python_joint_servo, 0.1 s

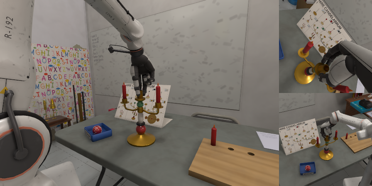R joints -28 4 102 -13 53 -25, 545 279 263, -8 -15 -98, 79 59 -16, 37, tips 21 37 176, 34 96 178, 9 96 177, -14 57 94, -31 55 85. Torso joints 419. Base. Camera 127 -311 378, 57 81 -16, 81 -58 -3
arm.servo_j([-0.493, 0.068, 1.784, -0.232, 0.928, -0.430])
arm.gripper.move(0.037)
arm.move_thumb(0.021, 0.037, 0.176)
arm.move_index(0.034, 0.096, 0.178)
arm.move_middle(0.009, 0.096, 0.177)
arm.move_ring(-0.014, 0.057, 0.094)
arm.move_little(-0.031, 0.055, 0.085)
torso.move(0.419)
base.move(0.000, 0.000, 0.000)

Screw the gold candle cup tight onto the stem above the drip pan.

arm.servo_j([-0.438, 0.088, 1.763, -0.028, 0.972, -0.855])
arm.move_little(-0.030, 0.056, 0.084)
